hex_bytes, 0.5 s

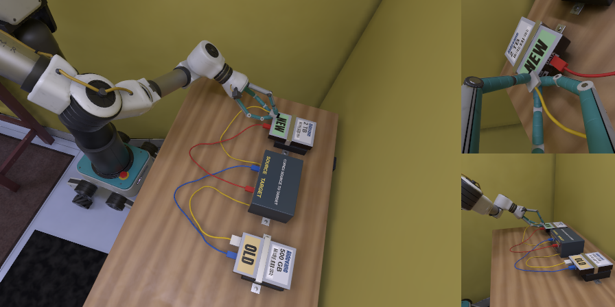R 196 724 556, 79 57 -23, -55 82 17, 7, tips 0 -20 198, 5 2 199, -4 2 199. Camera 781, 7 87 48, 100 -8 0

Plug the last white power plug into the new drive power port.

7FD8607099948017FEFA18008008007F47F98038107F77FD
